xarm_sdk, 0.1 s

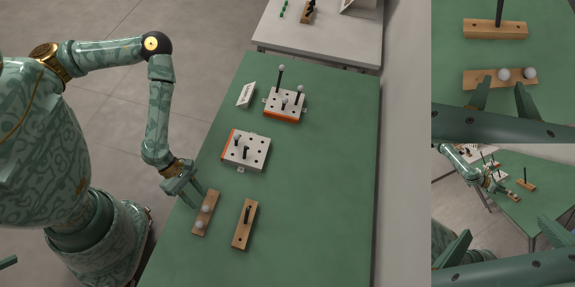R 278 -317 296, 52 70 -49, 80 -60 -3, 110. L 536 15 60, 62 -31 -72, -44 -90 0, 40. Base. Camera 669 -350 907, -11 56 -82, 99 17 -1
right.set_servo_cartesian([277.9, -317.2, 296.3, -176.9, -60.7, 50.2])
right.set_gripper_position(850)
left.set_servo_cartesian([536.2, 15.1, 59.9, 179.7, -44.0, -25.9])
left.set_gripper_position(306)
base.move(0.0, 0.0, 0.0)

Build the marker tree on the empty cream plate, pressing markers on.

right.set_servo_cartesian([278.1, -316.6, 296.5, -176.9, -60.7, 50.2])
left.set_servo_cartesian([535.9, 14.4, 59.2, 179.5, -44.0, -26.0])
base.move(-0.1, -0.2, 0.0)
